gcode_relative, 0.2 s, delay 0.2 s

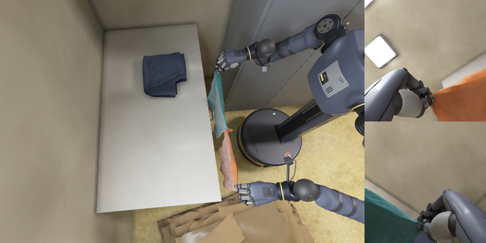R 579 -158 1182, 55 2 -84, 84 -3 55, 0, tips 14 39 124, 22 50 126, 3 48 125, -13 47 122, -28 49 109. L 613 377 1182, 50 -8 -86, -86 6 -50, 0, tips 23 -44 123, 23 -56 127, 6 -42 121, -12 -47 122, -28 -49 109. Base. Camera 820 363 2025, -3 -33 -94, -99 15 -2

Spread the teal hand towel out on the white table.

T1 G91 G1 X20.0 Y-1.5 Z-5.5 A-0.4 B-0.6 C0.0 S0.4
T2 G91 G1 X19.8 Y-0.8 Z-5.2
